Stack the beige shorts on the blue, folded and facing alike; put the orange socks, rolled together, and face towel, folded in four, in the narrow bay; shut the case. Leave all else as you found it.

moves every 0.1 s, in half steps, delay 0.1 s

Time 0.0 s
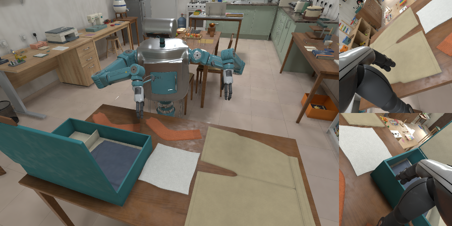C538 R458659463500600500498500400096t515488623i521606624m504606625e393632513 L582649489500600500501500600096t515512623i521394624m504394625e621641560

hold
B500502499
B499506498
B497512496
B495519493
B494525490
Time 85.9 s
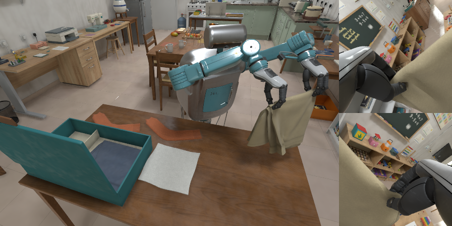C538 R595605391511597477544474414003t513540623i520557625m503558625e511592428 L643605410507597475473526593002t519459623i516441625m505443625e678584500

hold
hold
hold
hold
hold
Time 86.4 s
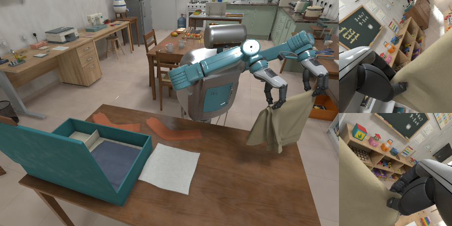C538 R595605391512597477544474414003t513540623i520557625m503558625e510592428 L643605410507597475472526593002t519459623i516441625m505443625e678584500

hold
hold
hold
hold
hold
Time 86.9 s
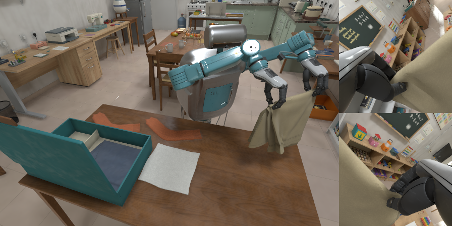C538 R595605391512597477544474414003t513540623i520557625m503558625e510592427 L643605410507597475472526593002t519459623i516441625m505443625e678584500

hold
hold
B499498497
B497491489
B495481478
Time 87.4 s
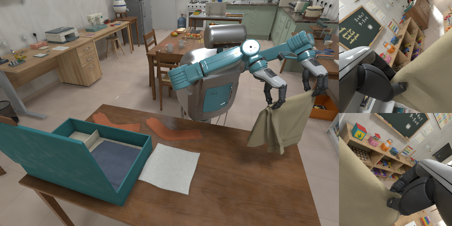C538 R594605391511597477543474414003t513540623i520557625m503558625e510592428 L642605410507597475473526593002t519459623i516441625m505443625e677584499

B492471466
B488462456
B485454447
L497496503 B483448439
B481444432
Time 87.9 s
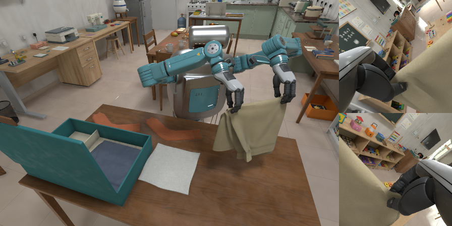C538 R549605387507597475529474408003t512540623i520557625m503558625e477592435 L600605398503597475488526596001t519459623i516441625m505444625e653584483

B479440428
B478438426
Rt507530486 B478438425
Ri499480491m501489495 B479439426
B480441430
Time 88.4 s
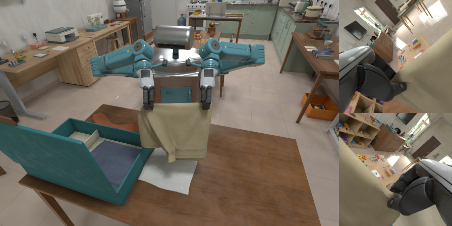C538 R471605398501597474502474403003t511540623i521556625m503558625e416592464 L522605394496597475515526595001t520459623i516441625m505444625e599584462

Ri498480491 B482445435
Rt506531485m501488495 B484451441
B486458450
B489466459
Ri501480491 Lt499474487 B492475470
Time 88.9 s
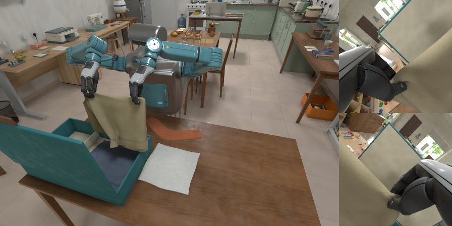C538 R413605423495597475480474405002t510539624i518554625m503557625e372592501 L461605408491597476537526590001t520458623i516441625m505444625e548584456

B495484481
Rt509532485
hold
hold
hold
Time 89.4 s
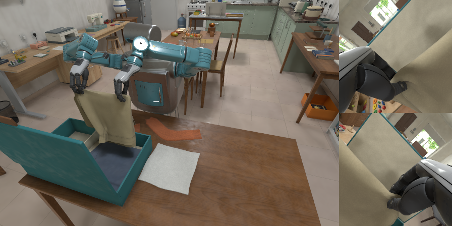C538 R402605429493597475476474406002t511538624i520554625m503557625e362592513 L450605412489597477541526588001t521458623i516441625m505444625e535584456

hold
hold
hold
hold
hold
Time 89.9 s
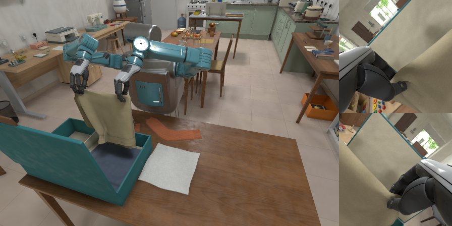C538 R402605429493597475476474406002t511538624i520554625m503557625e362592512 L450605412489597477541526588001t521458623i516441625m505444625e536584456

hold
hold
R500500500
hold
hold
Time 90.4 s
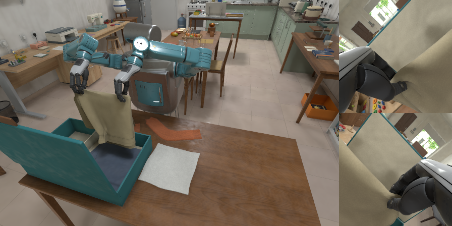C538 R402605429493597475476474406002t511538624i520554625m503557625e362592512 L450605412489597477541526588001t521458623i516441625m505444625e536584456

hold
hold
hold
hold
hold
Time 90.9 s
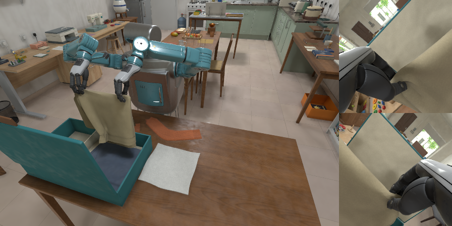C538 R402605429493597475476474406002t511538624i520554625m503557625e362592512 L450605412489597477541526588001t521458623i516441625m505444625e536584456

hold
hold
hold
hold
hold
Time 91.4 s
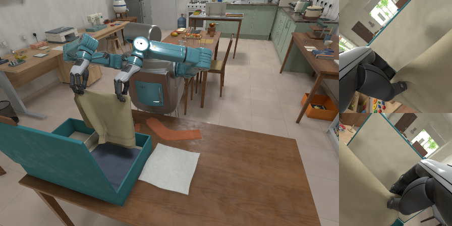C538 R402605429493597475476474406002t511538624i520554625m503557625e362592512 L450605412489597477541526588001t521458623i516441625m505444625e536584456

hold
hold
hold
hold
hold
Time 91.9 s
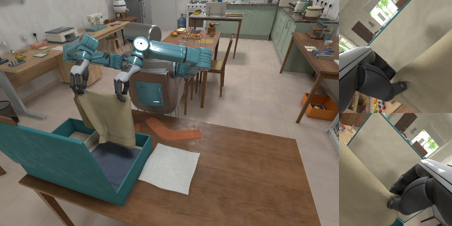C538 R402605429493597475476474406002t511538624i520554625m503557625e362592512 L450605412489597477541526588001t521458623i516441625m505444625e536584456

hold
hold
hold
hold
hold
